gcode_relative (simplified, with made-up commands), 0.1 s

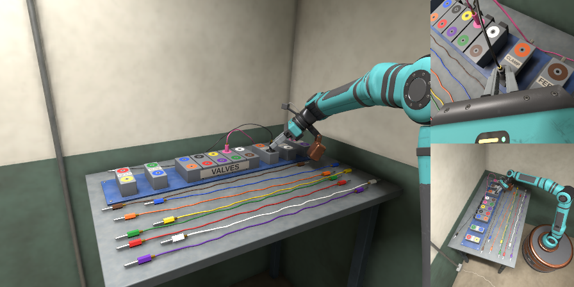R 815 -223 83, 48 51 -71, 72 -69 -1, 14. Base. Camera 11 512 452, 82 -48 -32, -50 -86 0

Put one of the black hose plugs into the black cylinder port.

G91 G1 X1.0 Y0.4 Z-3.6 A0.0 B0.0 C0.0 S0.0
